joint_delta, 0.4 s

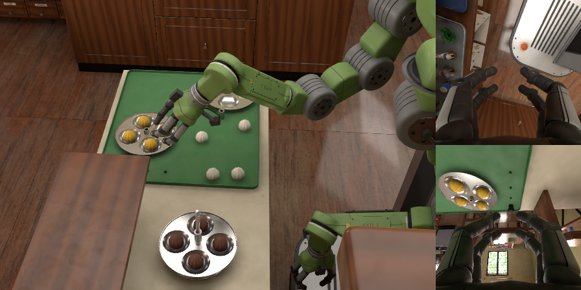R joints -31 18 42 69 125 113 76, 649 53 979, 63 2 -77, -3 100 0, 26, tips 18 -21 147, 18 21 147, -18 21 147, -18 -21 147. L joints -4 -40 13 100 26 -87 50, 213 188 560, 0 0 -100, -94 -34 0, 39, tips 18 27 147, 18 -27 147, -18 -27 147, -18 27 147. Torso joints 643. Base. Camera 397 997 1889, 8 -70 -71, -99 -12 1

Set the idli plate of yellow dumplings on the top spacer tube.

R604513461454617381497499t500499500i500500500m500500500r500500500 L500499500501500499501501t500500500i500499500m500499500r500500500 B500500500
